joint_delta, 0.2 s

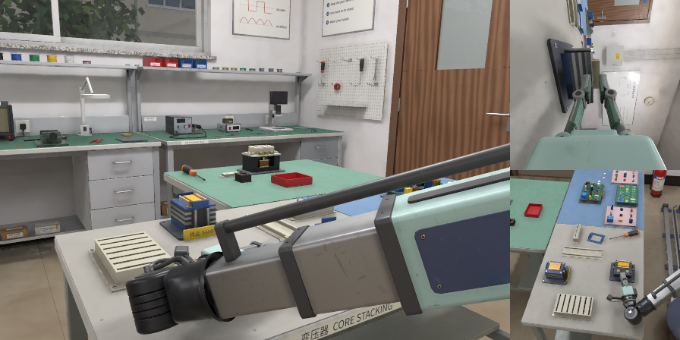R joints -36 68 84 84 -82 -110 23, 579 127 70, 26 -97 0, 0 0 100, 13. Torso joints 611. Base. Camera 25 510 343, 83 -52 -19, -53 -85 2

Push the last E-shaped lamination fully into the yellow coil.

R511498496496495510500500 B500500500
